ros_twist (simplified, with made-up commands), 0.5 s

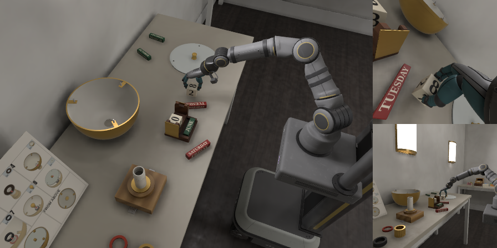R 623 -88 847, 0 0 -100, 99 11 1, 41, tips 13 11 104, 18 65 105, 3 66 105. Base. Camera 379 801 1759, 17 -59 -79, -94 -34 5

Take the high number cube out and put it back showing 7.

twist: {linear: {x: 0.001, y: 0.164, z: 0.121}, angular: {x: 0.00, y: 0.00, z: -0.11}}
gripper: {position: 0.027}
thumb: {thumb_x: 0.000, thumb_y: 0.000, thumb_z: 0.000}
index: {index_x: 0.000, index_y: 0.000, index_z: 0.000}
middle: {middle_x: 0.000, middle_y: 0.000, middle_z: 0.000}
cmd_vel: {linear: {x: 0.000, y: 0.000}, angular: {z: 0.000}}
